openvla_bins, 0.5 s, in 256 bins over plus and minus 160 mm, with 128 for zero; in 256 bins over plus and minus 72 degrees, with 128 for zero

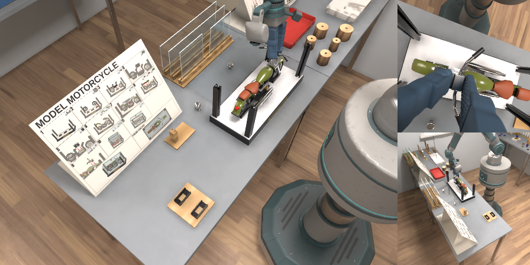R 248 -261 1071, 13 76 64, -62 56 -54, 19. Base. Camera 1706, -2 -55 -83

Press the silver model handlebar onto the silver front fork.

127 129 128 128 128 128 21 128 128 128
